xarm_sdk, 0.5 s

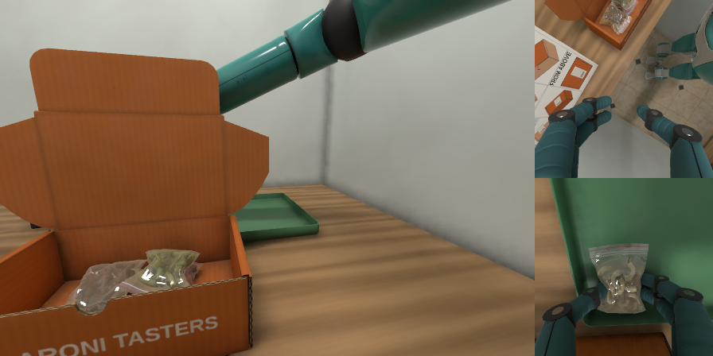R 565 -245 23, -1 0 -100, -51 -86 0, 43, tips 0 -30 146, 12 30 147, -12 29 147. L 406 215 309, -1 -17 -98, -100 -1 1, 34, tips 0 26 146, 12 -25 147, -12 -25 147. Base. Head -44 11. Camera 168 -64 206, 71 -68 -20, -69 -72 0
right.set_servo_cartesian([564.8, -245.2, 22.5, 179.7, 0.3, -30.4])
right.set_gripper_position(287)
right.move_thumb(0.0, -30.3, 146.1)
right.move_index(11.5, 29.5, 147.1)
right.move_middle(-11.5, 29.2, 146.7)
left.set_servo_cartesian([405.8, 215.2, 308.7, 179.6, -10.1, -89.5])
left.set_gripper_position(229)
left.move_thumb(0.0, 26.3, 145.7)
left.move_index(11.5, -24.7, 146.6)
left.move_middle(-11.5, -24.7, 146.6)
base.move(0.0, 0.0, 0.0)
head.move(-43.6, 11.3)

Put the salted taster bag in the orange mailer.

right.set_servo_cartesian([564.9, -245.4, 47.6, 179.7, 0.3, -30.4])
right.set_gripper_position(131)
right.move_thumb(0.0, -23.3, 144.1)
right.move_index(11.5, 23.5, 146.1)
right.move_middle(-11.5, 23.2, 145.2)
left.set_gripper_position(231)
left.move_thumb(0.0, 26.3, 145.8)
left.move_index(11.5, -25.1, 147.0)
left.move_middle(-11.5, -25.1, 147.0)
base.move(0.0, 0.2, 0.0)
head.move(-43.5, 11.3)
